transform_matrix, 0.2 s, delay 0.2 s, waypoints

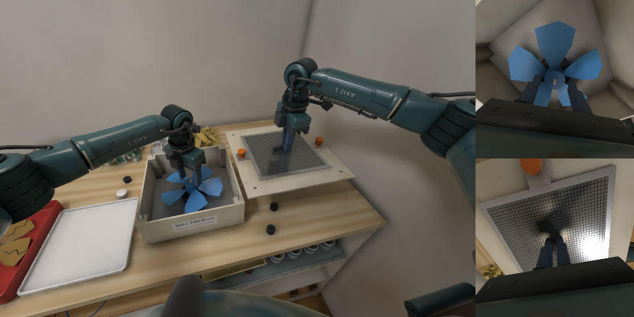R 534 -266 187, 0 0 -100, -100 -1 0, 9. L 550 36 96, 1 1 -100, -67 -74 -1, 54. Base. Camera 113 -19 532, 74 -17 -65, -22 -98 0
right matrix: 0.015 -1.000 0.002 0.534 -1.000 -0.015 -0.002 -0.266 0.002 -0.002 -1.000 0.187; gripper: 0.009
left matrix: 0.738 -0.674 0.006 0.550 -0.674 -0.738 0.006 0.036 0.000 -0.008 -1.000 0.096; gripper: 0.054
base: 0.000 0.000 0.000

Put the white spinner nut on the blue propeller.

right matrix: 0.000 -1.000 0.004 0.534 -1.000 0.000 0.000 -0.266 0.000 -0.004 -1.000 0.189; gripper: 0.000
left matrix: 0.848 -0.529 0.006 0.559 -0.529 -0.848 0.007 0.068 0.001 -0.010 -1.000 0.165; gripper: 0.050
